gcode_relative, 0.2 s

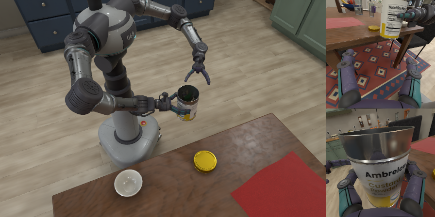R 412 -152 117, 87 48 -6, 47 -87 -11, 70, tips 0 -42 96, 8 40 97, -8 40 97. L 409 24 76, 24 -94 -23, -97 -24 0, 83, tips 0 50 96, 8 -49 97, -8 -50 97. Camera 560 -713 743, -26 60 -75, 93 38 -2

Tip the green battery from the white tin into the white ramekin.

T1 G91 G1 X-10.7 Y-36.5 Z5.4 A6.7 B2.3 C-9.9 S55.4
T2 G91 G1 X-1.1 Y4.3 Z1.4 A0.5 B0.2 C0.1 S83.2
